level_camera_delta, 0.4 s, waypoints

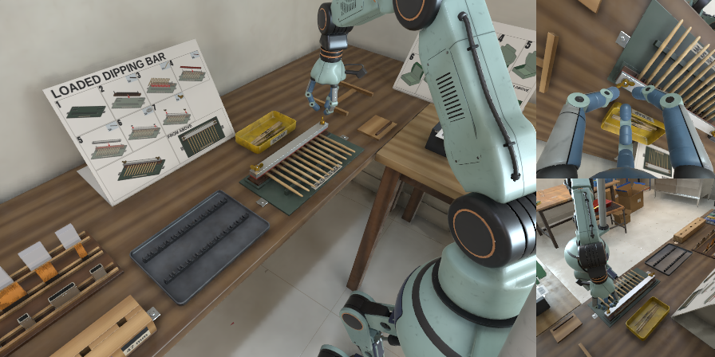R 174 532 893, 1 100 0, -64 1 -77, 22, tips 0 -19 147, 17 10 147, -16 9 146. Base. Camera 634, 1 68 73, 100 -2 0

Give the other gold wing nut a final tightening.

R511530506500499501501t500500500i500500499m500500500 B500500500
